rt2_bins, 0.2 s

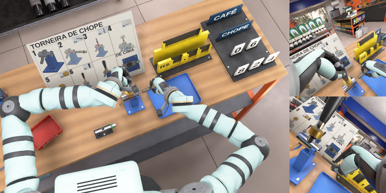R 519 -146 964, 24 30 -92, 88 34 34, 3, tips 13 28 104, 13 50 105, 6 38 53. L 489 -51 1119, 9 -40 -91, -98 -22 0, 22, tips 13 -22 104, 18 -56 105, 3 -57 105. Base. Camera 18 -85 2197, 35 -2 -94, -5 -100 0

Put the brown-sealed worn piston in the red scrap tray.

0 118 125 128 128 127 132 255 128 128 128 128 128 128 128 128 128 128 128 128 128 128 128 232 128 128 128 128 128 128 128 128 128 128 128 128
